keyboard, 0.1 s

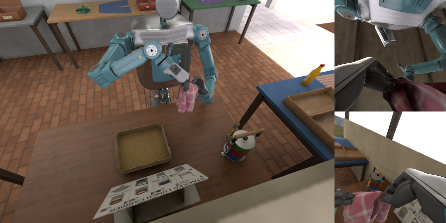R 93 476 522, 34 93 14, 66 -13 -74, 0, tips 16 34 124, 21 48 125, 3 45 125. L 141 537 609, -56 -50 -66, 6 77 -63, 0, tips 15 -37 126, 21 -51 126, 6 -51 126. Base. Camera 1664, 1 79 62, 100 -1 0

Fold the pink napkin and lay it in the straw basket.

R> a1 f1 j1 L> d1 s1 i1 l1
